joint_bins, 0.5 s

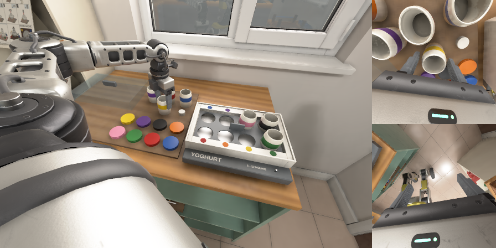R joints 149 70 -120 123 -60 102 -129, 310 -290 285, 0 0 -100, 0 -100 0, 110. L joints 77 83 -85 92 -92 82 5, 387 494 65, 0 0 -100, -5 -100 0, 68. Torso joints 395. Base. Head 46 45. Camera 97 58 450, 49 50 -71, 72 -70 0

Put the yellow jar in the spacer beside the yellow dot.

128 128 128 128 128 128 128 255 128 128 128 128 128 128 128 101 128 128 128 128 128 128
